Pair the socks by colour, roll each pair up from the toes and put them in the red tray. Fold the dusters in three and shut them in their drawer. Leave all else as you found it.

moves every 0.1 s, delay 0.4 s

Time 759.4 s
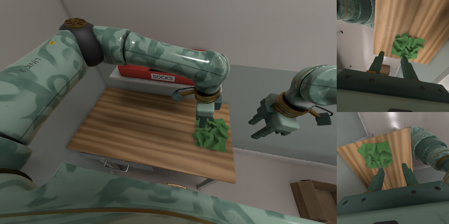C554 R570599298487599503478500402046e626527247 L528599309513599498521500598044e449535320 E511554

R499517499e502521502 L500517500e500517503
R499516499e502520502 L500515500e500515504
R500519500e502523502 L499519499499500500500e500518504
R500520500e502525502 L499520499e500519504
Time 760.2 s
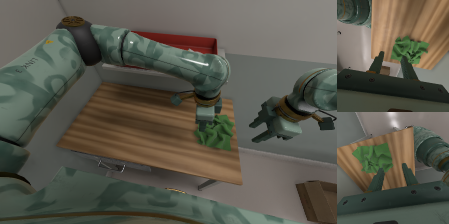C554 R570599295486599503478500402046e627530244 L527599305513599497521500598044e449534319 E511554

R499520500e502526503 L500520499e501519505
R499520499e502525502 L499520499e501519505
R500519499e502523502 L499518500e501517505
R500519500e502523502 L500518500e501517505
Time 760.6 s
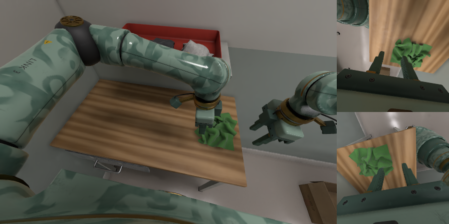C554 R569599292486599503478500402046e628532242 L526599303513599497521500598044e449533319 E511554

R500517500e502522502 L500517499e502516505
R500517500e502523502 L500517499e502516506
R500519499e503526502 L500519500e502518506
R499520499e503527502 L500520500e502518506
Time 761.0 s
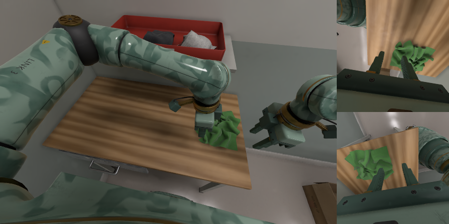C554 R568599289486599503478500402046e628534240 L526599300513599497521500598044e449533318 E511554

R499517499e503525502 L500517499e502515506
R500511500e503522502 L499512499501500500500e502511506
R500506499e502516501 L499507499e501506504
Re501508500 Le501500501
